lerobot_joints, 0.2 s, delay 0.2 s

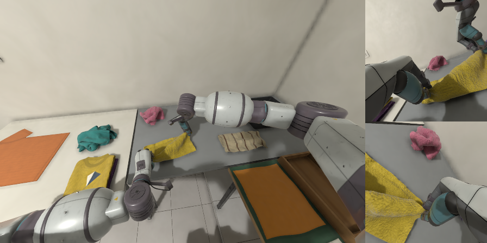R joints 99 41 -86 107 50 -84 49, 708 -135 867, -19 -31 -93, 94 21 -26, 0, tips 22 47 154, 31 63 155, 5 56 152. L joints 66 47 -85 135 -28 -91 100, 577 91 850, 57 -5 -82, -81 -22 -55, 0, tips 21 -50 153, 32 -66 156, 7 -55 152. Torso joints 453. Base. Head -10 42. Camera 212 -15 1416, 73 -13 -67, -17 -98 0
{"right_j1.pos": 98.7, "right_j2.pos": 41.1, "right_j3.pos": -86.0, "right_j4.pos": 107.1, "right_j5.pos": 49.9, "right_j6.pos": -83.7, "right_j7.pos": 49.0, "right_grip.pos": 0, "right_thumb_x.pos": 21.7, "right_thumb_y.pos": 47.2, "right_thumb_z.pos": 153.7, "right_index_x.pos": 31.2, "right_index_y.pos": 62.9, "right_index_z.pos": 155.1, "right_middle_x.pos": 4.8, "right_middle_y.pos": 56.0, "right_middle_z.pos": 152.4, "left_j1.pos": 66.1, "left_j2.pos": 47.1, "left_j3.pos": -85.4, "left_j4.pos": 134.7, "left_j5.pos": -27.7, "left_j6.pos": -91.3, "left_j7.pos": 100.4, "left_grip.pos": 0, "left_thumb_x.pos": 20.8, "left_thumb_y.pos": -50.2, "left_thumb_z.pos": 152.8, "left_index_x.pos": 32.1, "left_index_y.pos": -65.5, "left_index_z.pos": 155.7, "left_middle_x.pos": 6.7, "left_middle_y.pos": -54.9, "left_middle_z.pos": 151.6, "t1.pos": 452.7, "forward.pos": 0.0, "left.pos": 0.0, "turn_left.pos": 0.0, "pan.pos": -10.0, "tilt.pos": 42.1}

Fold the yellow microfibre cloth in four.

{"right_j1.pos": 98.7, "right_j2.pos": 37.9, "right_j3.pos": -86.9, "right_j4.pos": 102.3, "right_j5.pos": 50.9, "right_j6.pos": -84.8, "right_j7.pos": 46.9, "right_grip.pos": 0, "right_thumb_x.pos": 25.7, "right_thumb_y.pos": 84.4, "right_thumb_z.pos": 136.9, "right_index_x.pos": 27.7, "right_index_y.pos": 37.7, "right_index_z.pos": 143.4, "right_middle_x.pos": 6.7, "right_middle_y.pos": 49.5, "right_middle_z.pos": 148.4, "left_j1.pos": 67.0, "left_j2.pos": 43.6, "left_j3.pos": -83.6, "left_j4.pos": 132.6, "left_j5.pos": -22.4, "left_j6.pos": -98.0, "left_j7.pos": 99.4, "left_grip.pos": 0, "left_thumb_x.pos": 26.2, "left_thumb_y.pos": -83.0, "left_thumb_z.pos": 137.7, "left_index_x.pos": 27.8, "left_index_y.pos": -38.8, "left_index_z.pos": 142.8, "left_middle_x.pos": 6.7, "left_middle_y.pos": -48.9, "left_middle_z.pos": 148.6, "t1.pos": 452.1, "forward.pos": -0.1, "left.pos": 0.0, "turn_left.pos": 0.0, "pan.pos": -10.1, "tilt.pos": 42.1}
